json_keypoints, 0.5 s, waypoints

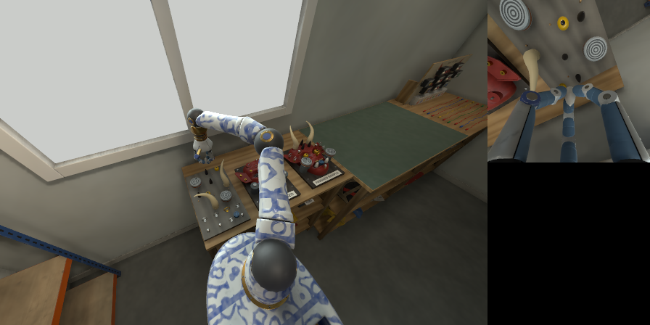R 621 -10 1010, 1 0 -100, 90 43 1, 12, tips 0 -12 146, 13 8 146, -12 7 146. Base. Camera 10 112 1612, 60 -34 -72, -49 -87 0
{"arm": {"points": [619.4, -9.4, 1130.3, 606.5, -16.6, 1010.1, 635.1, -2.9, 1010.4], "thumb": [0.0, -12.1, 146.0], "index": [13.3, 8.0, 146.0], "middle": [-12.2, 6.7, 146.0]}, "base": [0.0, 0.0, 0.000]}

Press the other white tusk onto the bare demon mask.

{"arm": {"points": [491.2, -167.7, 1134.6, 481.9, -170.2, 1014.6, 501.4, -164.8, 1014.7], "thumb": [0.0, 0.1, 139.7], "index": [-3.0, -1.8, 136.7], "middle": [4.1, -1.8, 136.7]}}
